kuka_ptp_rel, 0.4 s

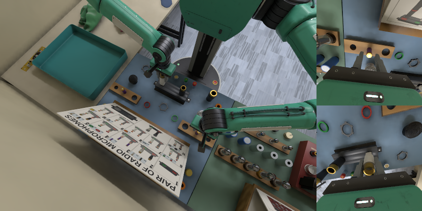R joints 108 26 -114 120 -84 69 -90, 450 -64 105, 1 -1 -100, 0 -100 1, 32. L joints 94 44 -104 102 90 -78 58, 587 222 73, 0 1 -100, 0 -100 -1, 36. Torso joints 582. Base. Camera 766 138 745, -26 -21 -94, -53 84 -4

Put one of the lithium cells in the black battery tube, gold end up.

R: PTP_REL {A1 -0.73, A2 -0.07, A3 -0.54, A4 0.10, A5 -1.08, A6 -0.48, A7 0.42}
R: GRIP(0.0)
L: PTP_REL {A1 -0.45, A2 -0.06, A3 -0.10, A4 -0.16, A5 -0.29, A6 0.33, A7 -0.05}
L: GRIP(0.0)
